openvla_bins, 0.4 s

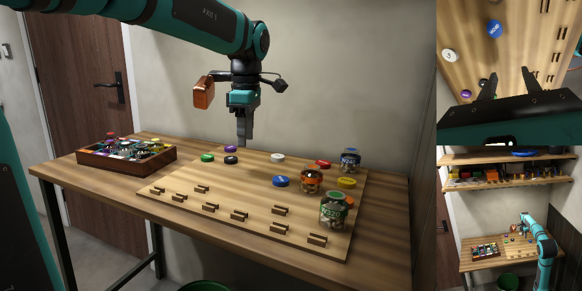R 67 -18 694, 2 95 32, -36 30 -88, 52. Camera 331, -2 -95 -31

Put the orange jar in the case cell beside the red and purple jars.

198 136 100 128 128 128 120
